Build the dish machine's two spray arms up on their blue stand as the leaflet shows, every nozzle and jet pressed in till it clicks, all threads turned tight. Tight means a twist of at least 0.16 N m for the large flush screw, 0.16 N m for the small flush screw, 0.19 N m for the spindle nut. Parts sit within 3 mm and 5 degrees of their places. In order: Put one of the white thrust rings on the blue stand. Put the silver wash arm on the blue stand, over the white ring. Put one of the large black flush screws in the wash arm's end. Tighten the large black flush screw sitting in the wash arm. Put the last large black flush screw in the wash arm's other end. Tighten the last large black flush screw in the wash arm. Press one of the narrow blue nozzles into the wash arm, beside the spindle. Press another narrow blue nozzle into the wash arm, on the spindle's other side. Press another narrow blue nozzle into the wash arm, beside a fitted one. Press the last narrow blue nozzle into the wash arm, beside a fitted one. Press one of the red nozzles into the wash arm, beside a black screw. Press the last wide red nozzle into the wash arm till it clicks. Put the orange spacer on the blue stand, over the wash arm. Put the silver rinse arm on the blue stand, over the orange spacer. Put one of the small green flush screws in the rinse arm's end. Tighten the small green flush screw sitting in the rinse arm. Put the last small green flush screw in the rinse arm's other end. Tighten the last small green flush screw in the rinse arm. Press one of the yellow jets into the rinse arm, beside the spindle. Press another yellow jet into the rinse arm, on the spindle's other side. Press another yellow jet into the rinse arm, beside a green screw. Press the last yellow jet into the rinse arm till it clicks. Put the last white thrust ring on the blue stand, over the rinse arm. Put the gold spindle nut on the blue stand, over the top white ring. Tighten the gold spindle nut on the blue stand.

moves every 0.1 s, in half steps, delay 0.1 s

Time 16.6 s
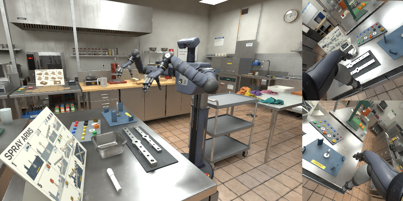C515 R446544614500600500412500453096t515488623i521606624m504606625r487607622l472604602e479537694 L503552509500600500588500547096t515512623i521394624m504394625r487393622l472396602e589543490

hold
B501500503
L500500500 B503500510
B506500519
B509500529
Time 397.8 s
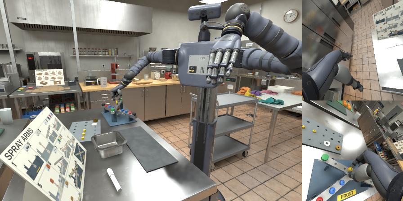C515 R435584558500600500400500509003t515534624i516559626m506545563r490543556l478542551e497504621 L552517379500600500560500580096t515512623i521394624m504394625r487393622l472396602e638508398

hold
R500500500
R500500500
R499504498
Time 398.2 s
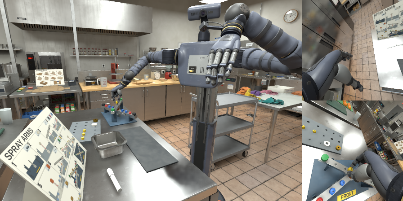C515 R435585558500600500400500509003t516534624i516559625m506545563r490543556l478542551e496504621 L552517379500600500560500580096t515512623i521394624m504394625r487393622l472396602e638508398

R495508496
R495508496
R495508496
R495508496
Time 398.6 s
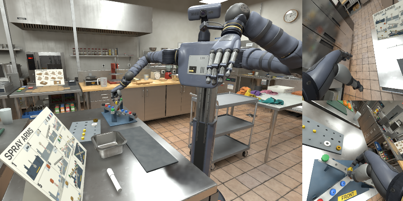C515 R434586557500600500400500509003t516534624i516559625m506545563r490543556l478542551e494504620 L552517379500600500560500580096t515512623i521394624m504394625r487393622l472396602e638508398

R495508496
R496508498
R496508498
R497510500
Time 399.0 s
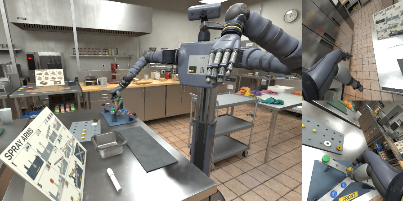C515 R433588556500600500400500509003t516534624i516559625m506545563r490543556l478542551e492504618 L552517379500600500560500580096t515512623i521394624m504394625r487393622l472396602e638508398

R497510500
R500510500
R502510499
R500510500
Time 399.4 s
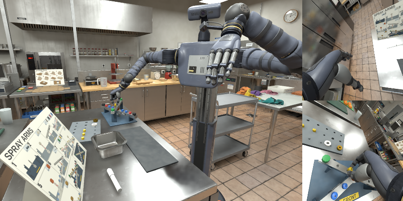C515 R433591556500600500400500509003t516534624i516559625m506545563r490543556l478542551e491505618 L552517379500600500560500580096t515512623i521394624m504394625r487393622l472396602e638508398

R500508500
hold
R501506502
hold
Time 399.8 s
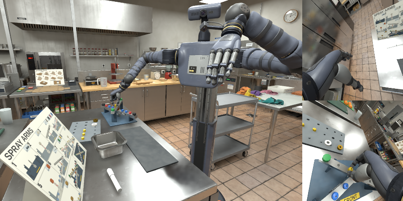C515 R433591556500600500400500509003t516534624i516559625m506545563r490543556l478542551e491505617 L552517379500600500560500580096t515512623i521394624m504394625r487393622l472396602e638508398

hold
Rt501516495i502484494
Rt502524490i504476489
R500506500t503525490i505475489
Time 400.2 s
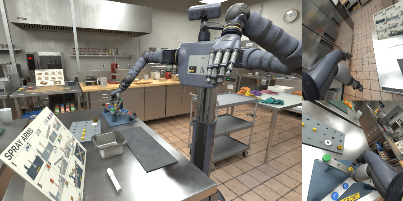C515 R433591556500600500400500509003t516534624i516559625m506545563r490543556l478542551e491505617 L552517379500600500560500580096t515512623i521394624m504394625r487393622l472396602e638508398

R500510500t503526489i505474488e498510497
R501514502
R501516502
R501520502
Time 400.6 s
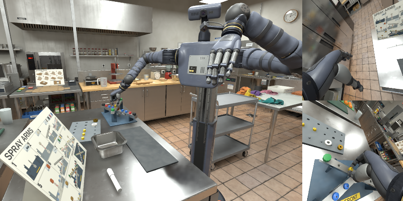C515 R433592556499600500400499509002t516535624i516559625m506545563r490543556l478542551e490506617 L553517379500600500560500580096t515512623i521394624m504394625r487393622l472396602e638508398

R500522503
R500526503
R500524503
R501526502e483494490
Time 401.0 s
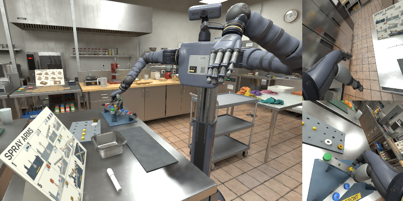C515 R433594556499600500400499509002t515535624i516559625m506545563r490543556l478542551e490506617 L553517379500600500560500580096t515512623i521394624m504394625r487393622l472396602e638508398

hold
R493504500499500498500e504504502
hold
R494508499500500500500
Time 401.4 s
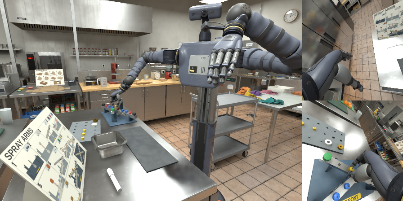C515 R432593556499600499400499509002t515534624i516559625m506545563r490543556l478542551e490506617 L553517379500600500560500580096t515512623i521394624m504394625r487393622l472396602e638508398

hold
hold
R497506500
R497502500
